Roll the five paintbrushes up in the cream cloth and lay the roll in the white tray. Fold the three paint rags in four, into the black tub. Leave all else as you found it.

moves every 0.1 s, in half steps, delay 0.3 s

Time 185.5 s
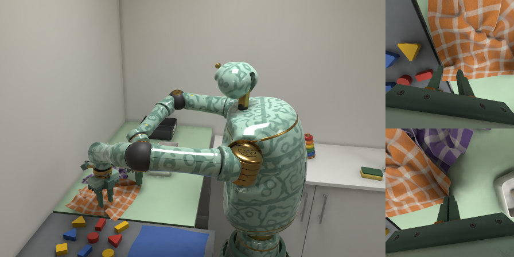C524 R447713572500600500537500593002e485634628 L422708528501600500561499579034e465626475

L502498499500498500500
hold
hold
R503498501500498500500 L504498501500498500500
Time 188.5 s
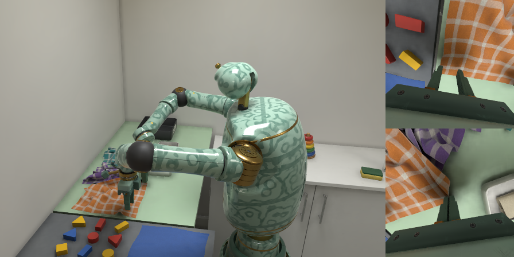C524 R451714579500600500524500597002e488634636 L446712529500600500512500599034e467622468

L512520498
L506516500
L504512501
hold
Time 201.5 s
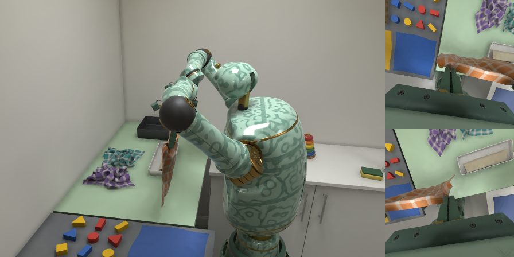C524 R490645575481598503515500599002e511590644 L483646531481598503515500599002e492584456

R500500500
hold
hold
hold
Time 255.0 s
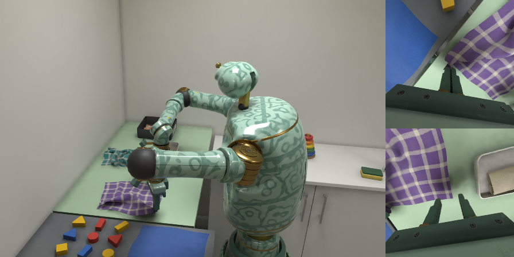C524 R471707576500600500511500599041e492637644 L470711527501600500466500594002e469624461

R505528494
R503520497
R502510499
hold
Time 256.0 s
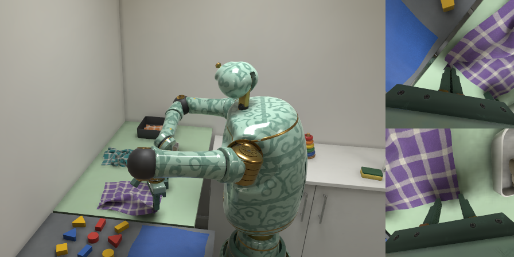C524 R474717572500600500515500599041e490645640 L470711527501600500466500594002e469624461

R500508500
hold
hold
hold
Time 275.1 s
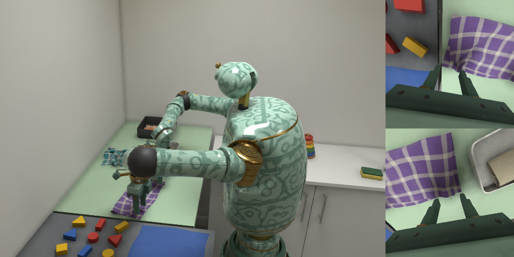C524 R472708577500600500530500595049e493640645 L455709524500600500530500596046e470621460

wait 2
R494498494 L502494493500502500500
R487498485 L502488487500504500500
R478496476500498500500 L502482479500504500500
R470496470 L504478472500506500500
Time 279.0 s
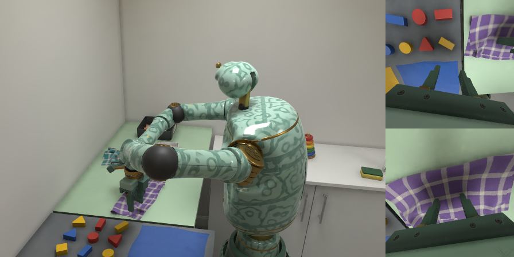C524 R449718556500600500527500596045e483647617 L454693504500600500544500590046e482611442

hold
R500508500500500500500
hold
R501506502500500500495
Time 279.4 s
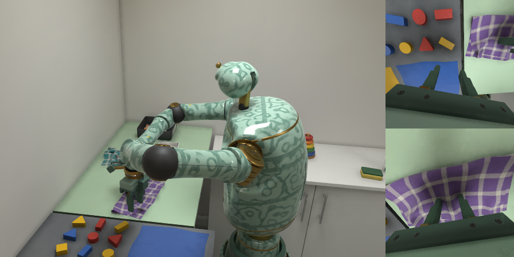C524 R449718556500600500527500596039e483647617 L454693504500600500544500590046e482611442

hold
hold
R501508502
R501508502500500500495
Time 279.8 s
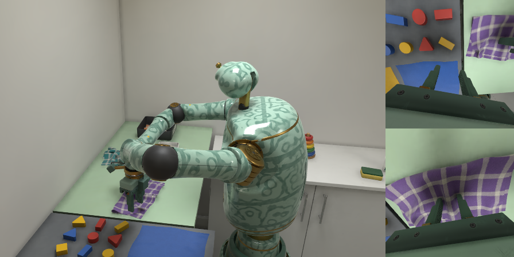C524 R449718556500600500527500596034e483647617 L454693504500600500544500590046e482611442

hold
hold
hold
R502506499502500499494
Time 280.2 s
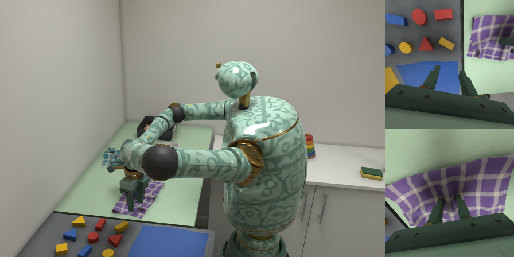C524 R449718556500600500527500596030e483647617 L454693504500600500544500590046e482611442

hold
hold
R501508502
R501508502500500500496
hold
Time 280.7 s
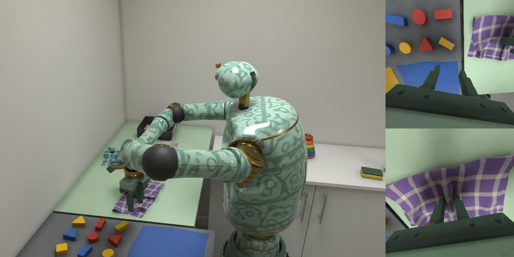C524 R449718556500600500527500596024e483647617 L454693504500600500544500590046e482611442

hold
R503506501
R502506499500500500494
hold
R501508502
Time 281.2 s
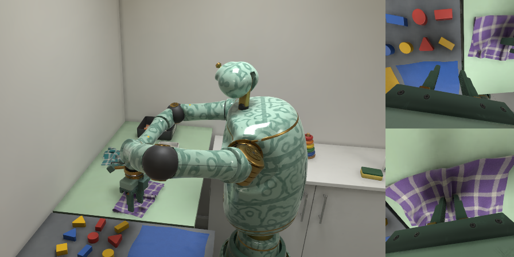C524 R449718556500600500527500596020e483647617 L454693504500600500544500590046e482611442

hold
R501508502500500500495
hold
R500506500
hold
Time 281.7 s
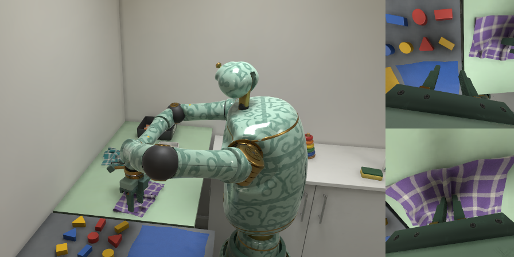C524 R449718556500600500527500596012e483647617 L454693504500600500544500590046e482611442

R500508500502500499494
hold
R501508502500500500495
R501506502500500500495
R501506502500500500495
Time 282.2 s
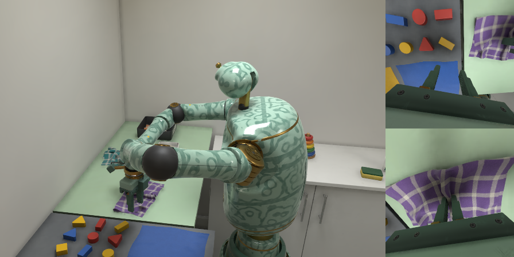C524 R449718556500600500527500596011e483647617 L454693504500600500544500590046e482611442

hold
R500508500
hold
hold
R500506500
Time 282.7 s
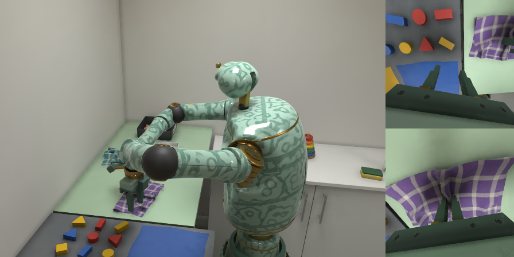C524 R449718556500600500527500596010e483647617 L454693504500600500544500590046e482611442

hold
hold
R500502500
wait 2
R503500501
R503494501
R500486500
R500476500
R502470499
R501460502
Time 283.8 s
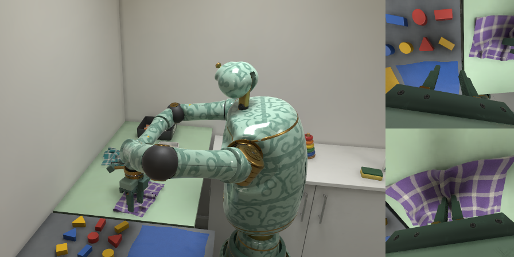C524 R450718556500600500527500596010e483646617 L454693504500600500544500590046e482611442

R501452502
R503444501
R503438501
R501436502
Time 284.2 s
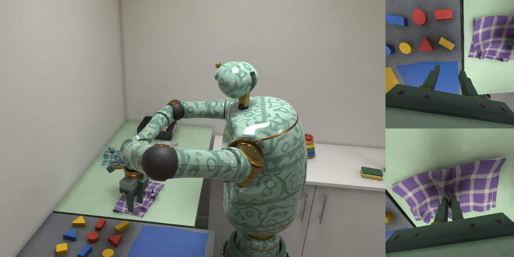C524 R449712556500600500527500596010e483643618 L454693504500600500544500590046e482611442

R501434502
R501434504
R502436506
R502442506
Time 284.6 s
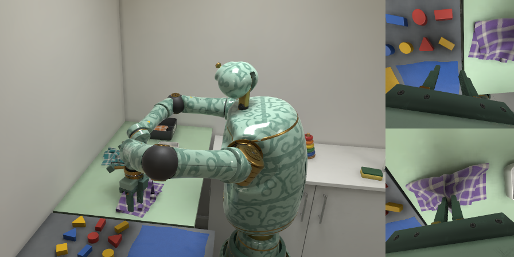C524 R450698556500600500527500596010e483633620 L454693504500600500544500590046e482611442

R502450506499500498500
R501458504
R501464504
R503474503
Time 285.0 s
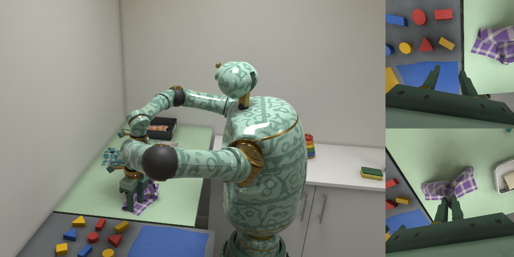C524 R450686557499600500527500596010e484627620 L454693504500600500544500590046e482611442

R503480501
hold
R500496500
hold
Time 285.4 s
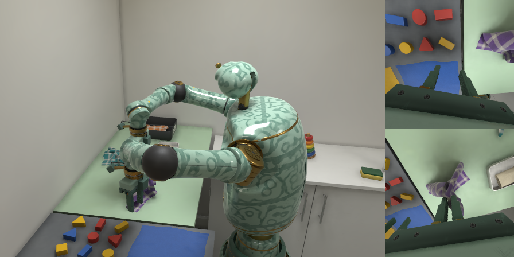C524 R450679558500600500527500596010e485622621 L454693504500600500544500590046e482611442

hold
hold
hold
hold
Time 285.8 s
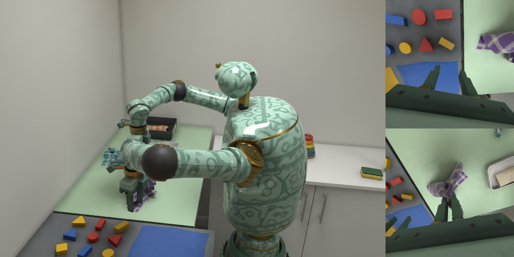C524 R450677558500600500526500596010e485621621 L454693504500600500544500590046e482611442

hold
R496504501
R488510502501498502500
R480518502
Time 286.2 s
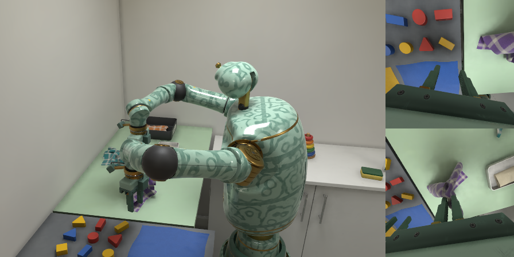C524 R450677558500600500527500596010e485621621 L454693504500600500544500590046e482611442

R474524504501498504500
R466532506501496504500
R460538506501496504500
R456540506501496504500
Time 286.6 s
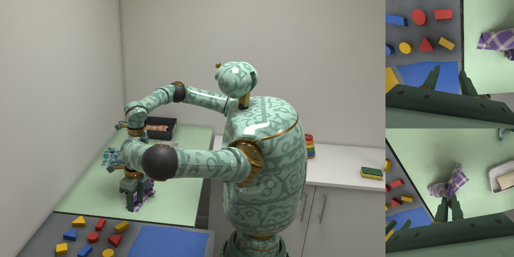C524 R447680559500600500526500597010e485623620 L454693504500600500544500590046e482611442

R456540506499496504500
R454538508500496506500
R454538508500496508500
R454538506500498508500
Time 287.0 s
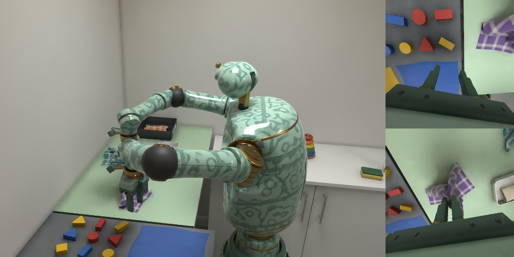C524 R437689560497600501522500597010e483628616 L454693504500600500544500590046e482611442

R458536505502498506500
R462532506502498506500
R468526504500496506500
R474520504
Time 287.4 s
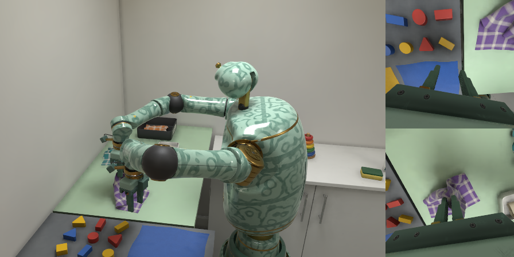C524 R427698562493600501520500598010e482634611 L454693504500600500544500590046e482611442

R484514503501498504500
R492506500
R498500501
hold
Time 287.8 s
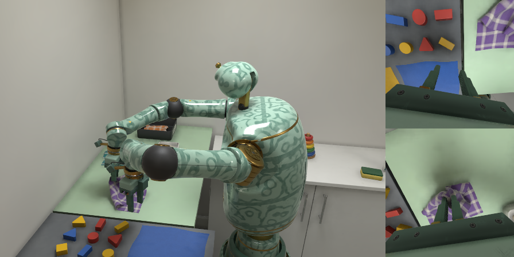C524 R421702563490600502518500598010e482637607 L454693504500600500544500590046e482611442

hold
hold
hold
hold
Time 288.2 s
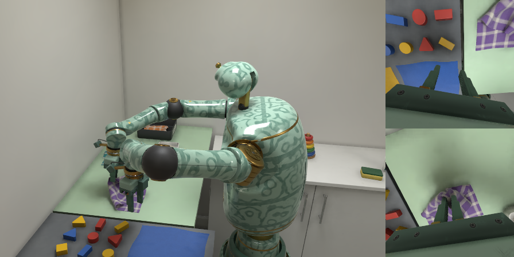C524 R421703563490599502518500598010e482638607 L454693504500600500544500590046e482611442

R499510498498502501510
R497520499497502499516
R497524499
R498520501500500500515
R500512500
hold
R500492500
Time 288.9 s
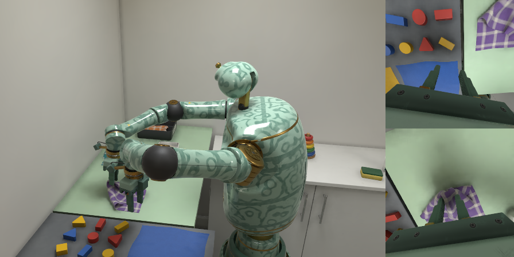C524 R421706562491600501519501598026e482640606 L454693504500600500544500590046e482611442

R501484502
R505478503500498500500 L503500503500498500500
R508478504 L502500508500496500500
R511472507499498498500 L502502512500496500500
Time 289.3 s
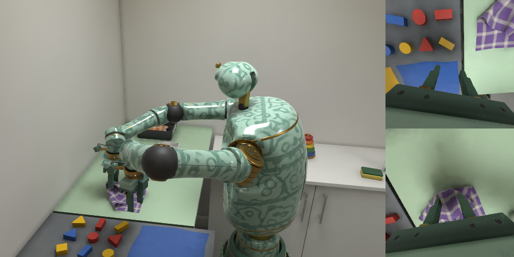C524 R420707562490600501519501598041e482641605 L454693504500600500544500590046e482611442

R518466509499496498500 L501502516500494500497
R528464514501494496500 L500506525498492501500
R537470518500492494500 L500508534498488501500
R549486522500490494500 L501512542500486500500
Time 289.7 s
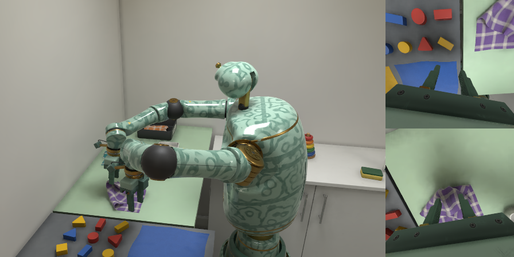C524 R422703563491600501518501598041e482638608 L454693505500600500542500591046e482612443

R556498526500490494500 L500514548502484499500
R560506529500490492500 L499514551500484500500
R562510529500490492500 L500514552500484500497
R560516525500490492500 L500518552500484500500
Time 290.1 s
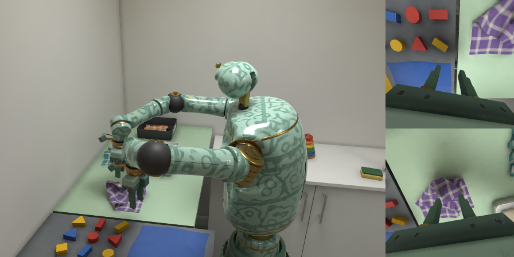C524 R429697567494600501512500599041e483633617 L454695512500600499535501594043e477612449

R555520522500490494500 L499524549500484500500
R547530517499492496500 L496532547501486502500
R540538513499494498500 L495538544501488502500
R530540507499494498500 L496538535502490499500
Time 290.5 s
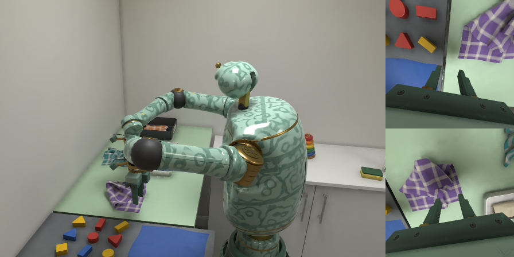C524 R442700573499600500504500600041e486633631 L454700524501600499522501598040e471616461

R522534504 L496534528502492499500
R517526501 L498526521501494502500
R513518500500498500500 L501518516501496502500
R507510502 L500510508
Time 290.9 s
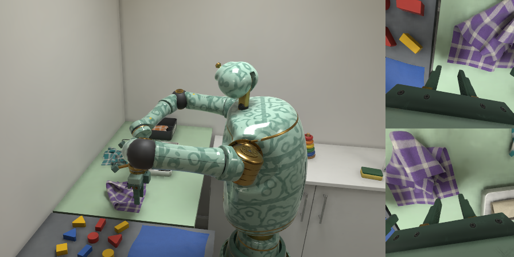C524 R449706575500600499500501600041e488636635 L453706532501600499514501599040e468620468

hold
R502500499
hold
hold
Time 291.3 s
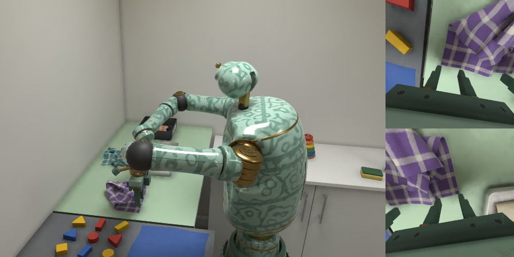C524 R452711576500600499498501600041e488639636 L452711536500600500511500599040e466624471

R502506499502498499500 L500508500500498500500
R502516499502496499500 L499516503500496500500
R502522499 L497524503
R500522500 L497524503
R500518500 L500520500
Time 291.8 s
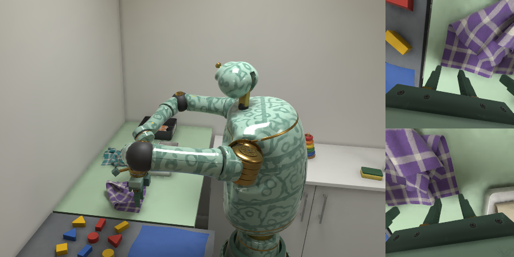C524 R452712575500600500497500600041e488639635 L452712536500600500510500599040e466624471

R502512499 L502514499
R502506499
hold
hold
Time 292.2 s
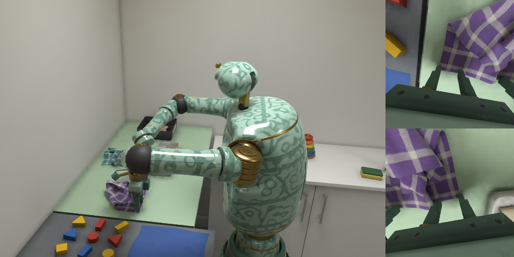C524 R452717575500600500497500600041e488642634 L452717536500600500509500600040e465628473

hold
R500500500 L500500500
R500504500 L500504500
R502506499 L502506499
R502508499 L502504499
R502508499 L502504499
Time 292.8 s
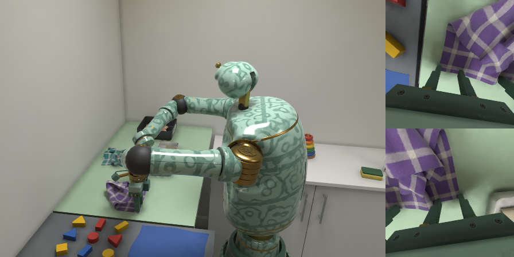C524 R452717575500600500497500600041e488642634 L452718536500600500509500600040e465628473

R502508499 L500506500
R500510500 L500506500
L500506500
R502508499
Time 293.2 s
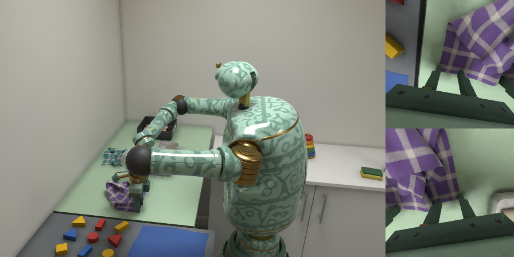C524 R452718575500600500496500600041e488643634 L452719536500600500509500600040e465629473

hold
hold
L499508498
hold
L499506498
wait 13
R500508500499500498500
hold
hold
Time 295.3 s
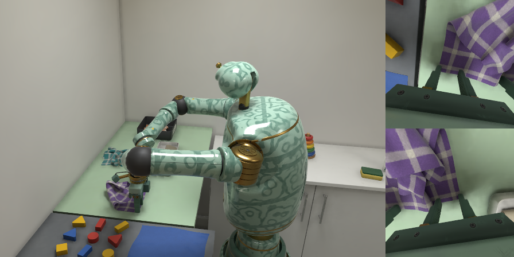C524 R452718575500600500497500600041e488643634 L452719536500600500509500600040e465629473

R502508499500500500500
hold
hold
hold
hold
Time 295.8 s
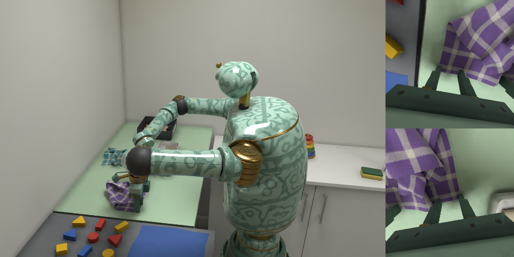C524 R452718575500600499497501600041e488643634 L452719536500600500509500600040e465629473

R500508500499500498495 L499508498500500500496
R501508502
hold
L499506498
R501508502500500500495 L499506498499500498495
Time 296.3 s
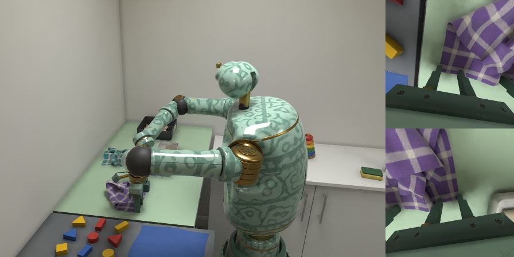C524 R452718575500600499497501600036e488643634 L452719536500600500509500600036e465629473

hold
R501510502 L501508497
R501508502
R501508504499500498495 L499508496498500501495
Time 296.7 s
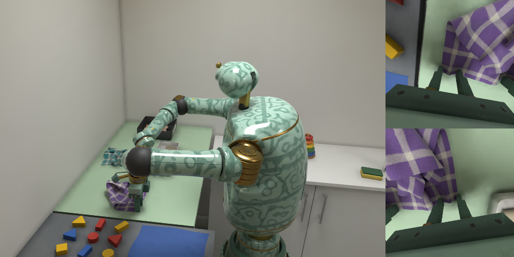C524 R452718575500600499496501600031e488643635 L452719536500600500509500600032e465629473

hold
hold
hold
R501510502502500499496 L501506496499498498495
R501510504
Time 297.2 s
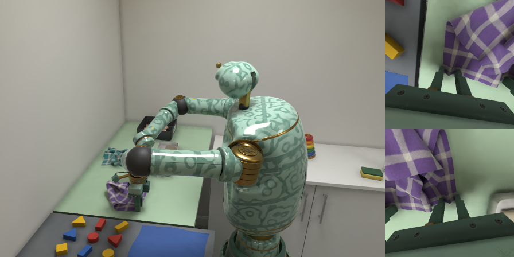C524 R452718576500600499496501600026e488643635 L452719536500600500510500600027e465629473

L501508496500500500500
R501508504
R501508504499500498495 L499508496498500501496
hold
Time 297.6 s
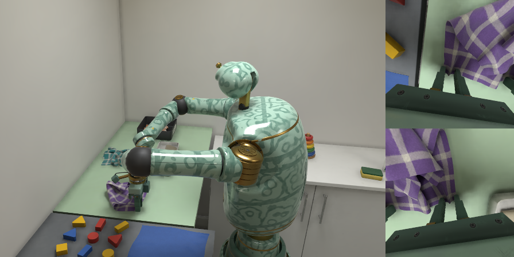C524 R452718576500600499496501600022e488643635 L452719536500600500509500600022e465629473

L499508498499500498500
hold
R501510502502500499496 L501506496500500500495
hold
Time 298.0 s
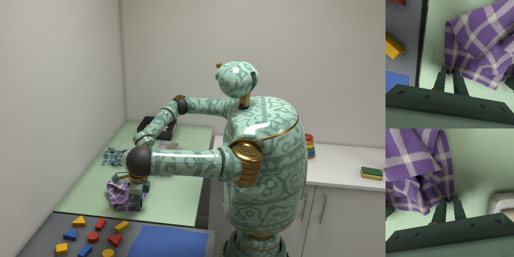C524 R452718576500600499496501600017e488643635 L452719536499600500509500600018e465629473

L499508496
R501508504
R501508504500500500496 L499508496497500499496
hold
